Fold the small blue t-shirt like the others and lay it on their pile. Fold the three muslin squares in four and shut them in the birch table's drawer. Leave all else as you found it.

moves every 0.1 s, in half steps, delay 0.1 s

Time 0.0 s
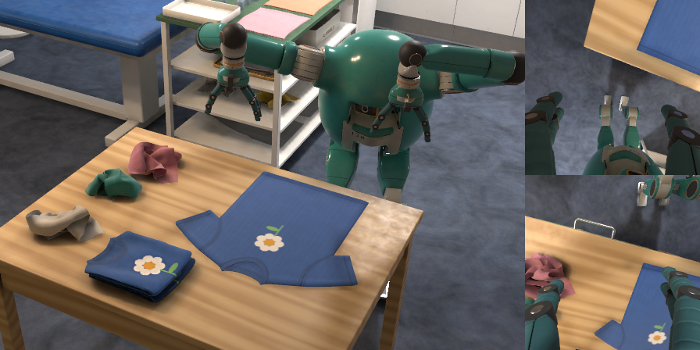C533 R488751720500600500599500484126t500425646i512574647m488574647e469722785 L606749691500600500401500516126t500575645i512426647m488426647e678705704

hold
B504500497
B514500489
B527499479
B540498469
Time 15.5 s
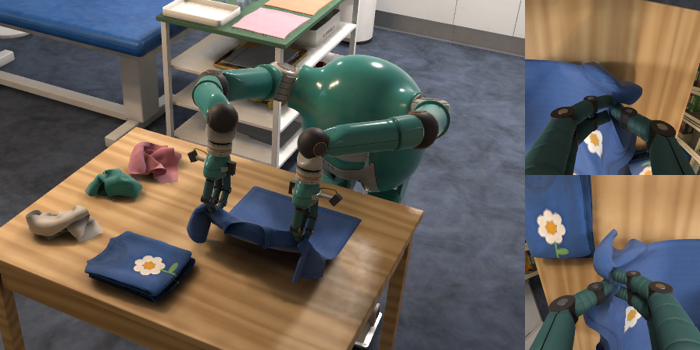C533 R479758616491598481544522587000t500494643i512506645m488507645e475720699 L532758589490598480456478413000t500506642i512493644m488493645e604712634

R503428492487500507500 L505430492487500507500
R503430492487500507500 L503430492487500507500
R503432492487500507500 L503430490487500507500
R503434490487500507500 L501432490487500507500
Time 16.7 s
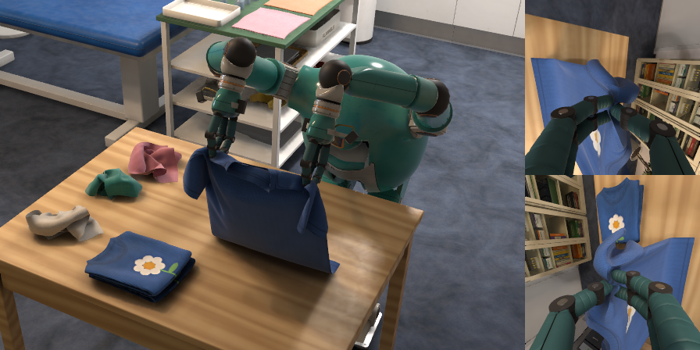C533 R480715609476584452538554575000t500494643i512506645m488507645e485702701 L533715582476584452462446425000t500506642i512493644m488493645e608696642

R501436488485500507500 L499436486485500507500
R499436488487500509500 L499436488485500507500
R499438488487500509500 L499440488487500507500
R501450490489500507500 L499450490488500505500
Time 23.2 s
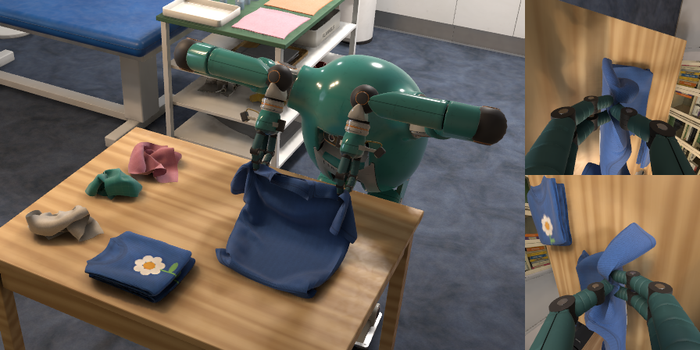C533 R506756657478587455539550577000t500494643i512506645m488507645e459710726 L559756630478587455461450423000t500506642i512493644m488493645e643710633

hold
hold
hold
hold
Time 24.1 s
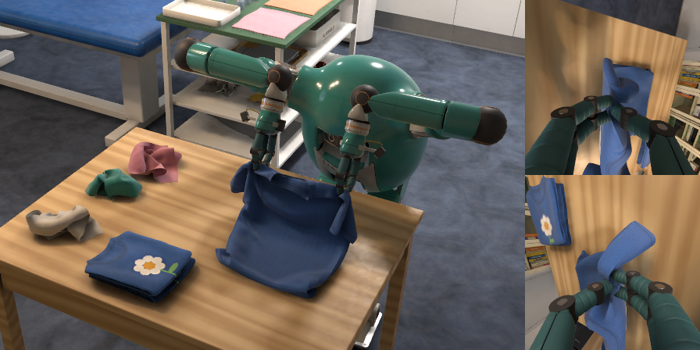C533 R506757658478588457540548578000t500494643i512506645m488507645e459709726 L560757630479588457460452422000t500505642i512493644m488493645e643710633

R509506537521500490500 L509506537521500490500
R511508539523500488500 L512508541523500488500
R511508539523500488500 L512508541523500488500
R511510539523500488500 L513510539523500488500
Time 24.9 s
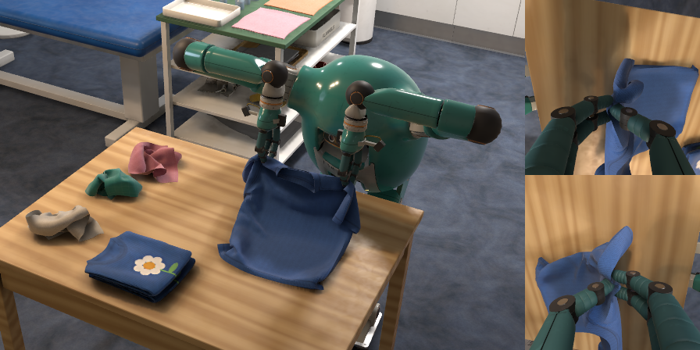C533 R512761675494599488545514588000t500494643i512506645m488507645e457711728 L565761648494599488455486412000t500505642i512493644m488493645e639710632

R508510521513500493500e498498504 L508510521513500493500e498498500
R505504512e500496504 L505504512
R500500504
hold
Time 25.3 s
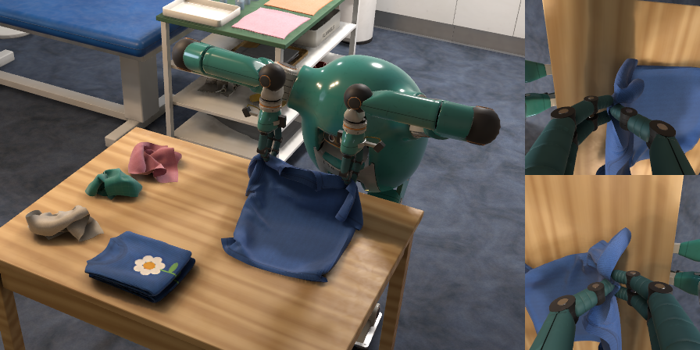C533 R513763679498600495545505589000t500494643i512506645m488507645e457711728 L566763652498600495455495411000t500505642i512493644m488493645e639710632

hold
hold
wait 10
R497488492496500502500 L495488492498500502500
R492474483492500505500 L492474483494500504500
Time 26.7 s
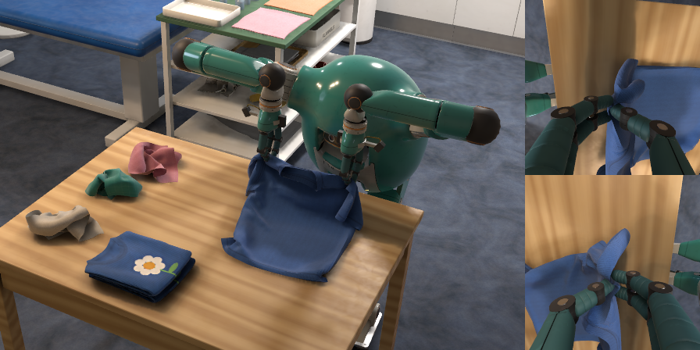C533 R513763679498600495545505589000t500494643i512506645m488507645e457711728 L566763652497600495455495411000t500505642i512493644m488493645e639710632

R487458471488500505500 L489458471488500505500
R485446463487500507500 L485446463485500507500
R482442459485500509500 L482442459483500508500
R482444459485500509500 L482442457483502508500
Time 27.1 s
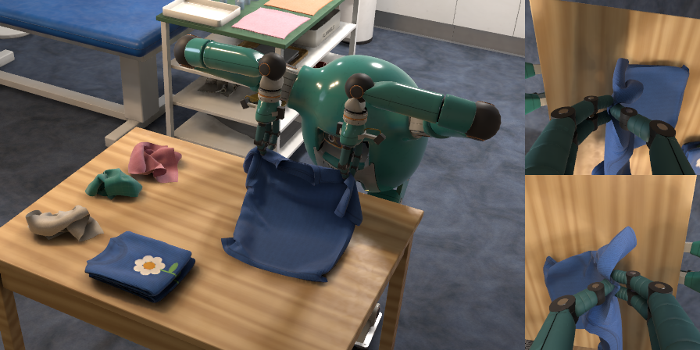C533 R510751671492599485544517588000t500494643i512506645m488507645e459707728 L563751644492599485456483412000t500505642i512493644m488493645e639706634

R480444460483500509500 L482444457485500507500
R480446458483500509500 L482446457485500509500
R482446457483500508500e514480497 L482446457483500509500
R482448457485500507500e514480497 L482448455483500508500
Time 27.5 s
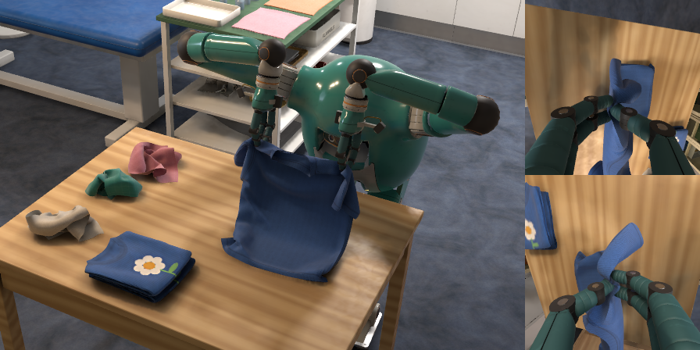C533 R505739662487595473543530585000t500494643i512506645m488507645e462704727 L559739634486595474457470415000t500505642i512493644m488493645e638704635

R480450458485500509500 L482450455483500508500
R480452456483500509500 L482452455483500508500
R482452453483500509500 L482452455483500509500e497486508
R482454455483500509500 L482454455483500509500e497486508
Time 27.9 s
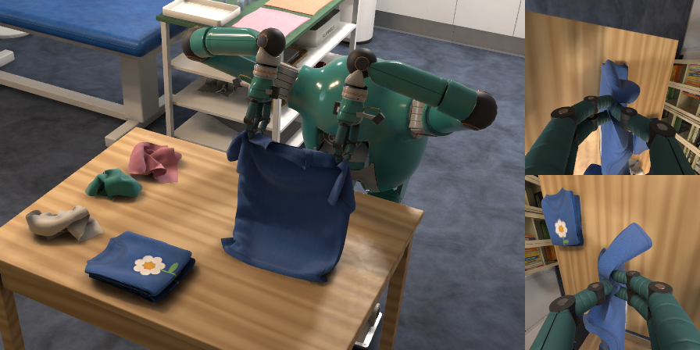C533 R501729652481591462541542581000t500494643i512506645m488507645e465701725 L555729624481591462459458419000t500505642i512493644m488493645e636701637

R480454456483500509500 L482454453485500507500e493488507
R480454454485500507500 L480454452485500507500
R480454450485500507500 L478454452485500507500
R480454450485500507500 L480454450485500509500
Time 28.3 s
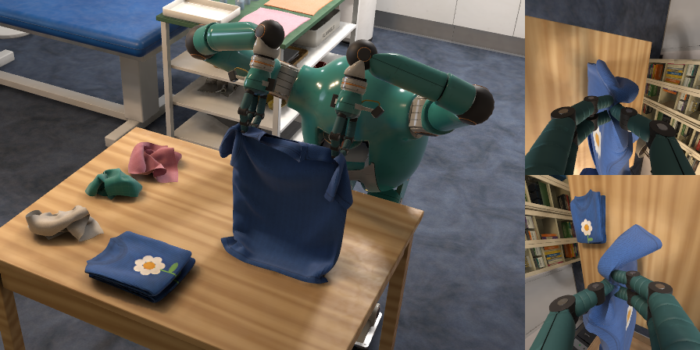C533 R497719642476585453538553576000t500494643i512506645m488507645e468699722 L551718614476585453461447425000t500505642i512493644m488493645e634699638

R480454450485500507500 L482454449485500509500
R480454450485500507500 L481454447485500507500
R479456448483500509500 L479456448485500507500
R479458448483500509500 L477460448483500508500
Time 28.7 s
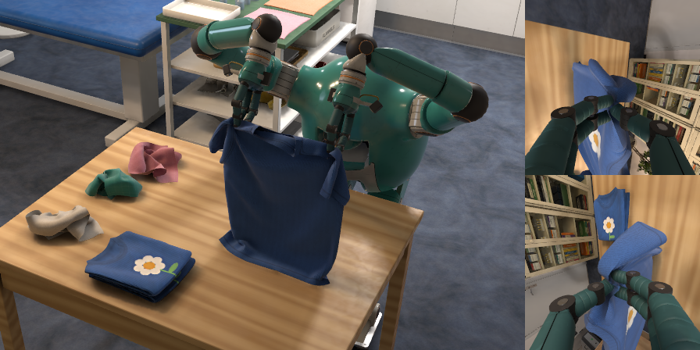C533 R492709630471577444535563569000t500494643i512506645m488507645e472697718 L547709602471578444465437431000t500505642i512493644m488493645e630697638

R480462450485500507500e516504475 L479462448483500509500e479508494
R480466450485500507500 L480466450485500509500
R480474450485500509500 L480474450485500507500
R480478452485500509500 L480478452485500507500
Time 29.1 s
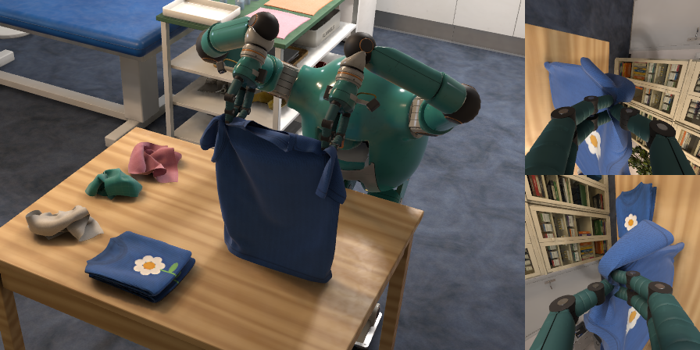C533 R488701619467569436531572562000t500494643i512506645m488507645e476697713 L542701591467569436468428438000t500505642i512493644m488493645e625698637

R478482454487500507500 L478484454487500507500
R478488454488500505500 L478488454489500507500
R478490454488500505500 L480490454490500505500
R480490454490500505500 L480492454490500505500
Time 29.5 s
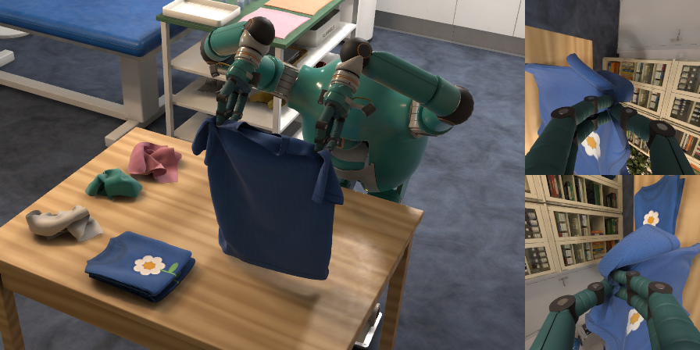C533 R483698609465562430528578555000t500494643i512506645m488507645e479698709 L538698581464562430472422444000t500505642i512493644m488493645e621700637

R480492456490502505500 L480492456490500505500
R480494458490500505500 L480492458490500505500
R480494458490500505500 L480494458492500505500
R480494460492500505500 L480496458492500505500
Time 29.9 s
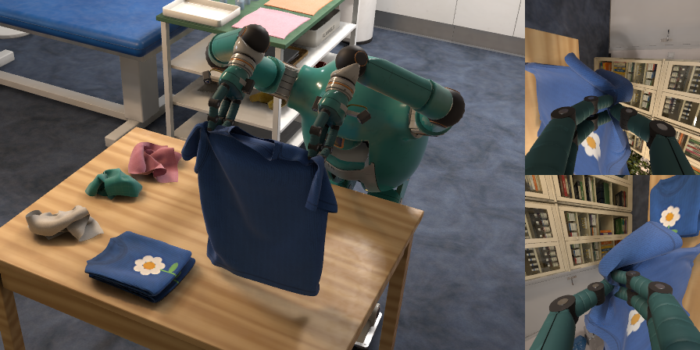C533 R479696599462556427526583550000t500494643i512506645m488507645e483700704 L534696571463557427474418449000t500505642i512493644m488493645e616701637

R485496467492500503500 L485498465492500505500
R490498477494500503500 L488498477494500503500
R495500488 L493498489
L498500498
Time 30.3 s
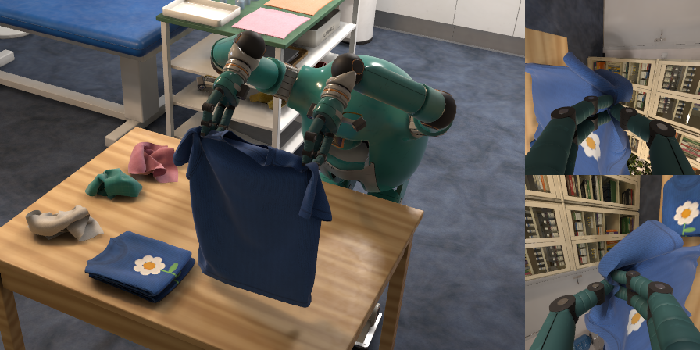C533 R476696593462553425524585548000t500494643i512506645m488507645e486701701 L531696566462554425475416452000t500505642i512493644m488493645e612702637

hold
hold
hold
hold
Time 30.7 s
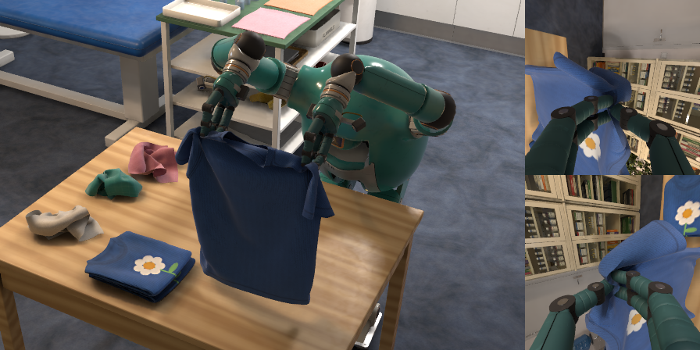C533 R476696594461553425524585547000t500494643i512506645m488507645e486701701 L531696566462554425475416452000t500505642i512493644m488493645e612702637

hold
hold
hold
hold
